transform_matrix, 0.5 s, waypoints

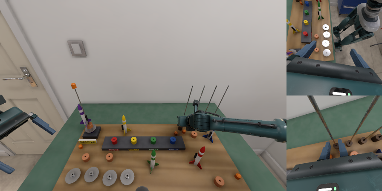R 562 -226 95, 70 0 -71, -1 -100 0, 26. L 310 321 258, -19 -68 -70, -96 26 1, 110. Base. Head 0 35. Camera 118 -1 577, 82 -1 -57, -1 -100 0
right matrix: 0.714 -0.007 0.700 0.562 -0.006 -1.000 -0.005 -0.226 0.700 -0.001 -0.714 0.095; gripper: 0.026
left matrix: -0.180 -0.965 -0.192 0.310 -0.681 0.263 -0.684 0.321 0.710 0.008 -0.704 0.258; gripper: 0.110
base: 0.000 0.000 0.000
head: -0.008 0.611

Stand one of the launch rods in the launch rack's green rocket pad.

right matrix: 0.708 -0.006 0.706 0.569 -0.005 -1.000 -0.003 -0.226 0.706 -0.001 -0.708 0.089
left matrix: -0.180 -0.965 -0.192 0.310 -0.680 0.263 -0.684 0.321 0.710 0.008 -0.704 0.258
